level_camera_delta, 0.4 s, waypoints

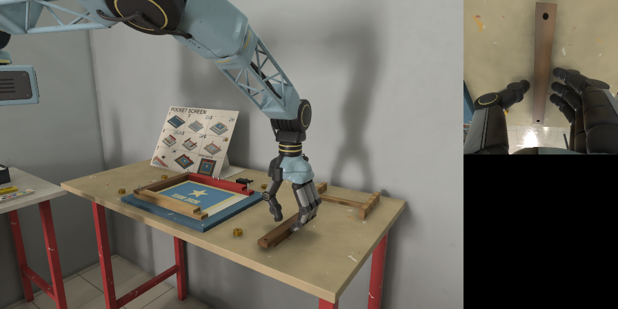R 147 392 839, 0 100 -1, 78 -1 -62, 42, tips 0 -34 175, 30 31 178, 0 31 178, -30 31 178. Camera 433, -1 25 97, 100 2 0

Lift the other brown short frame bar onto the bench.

R459446533503500481501t500500500i500500500m500500500r500500500
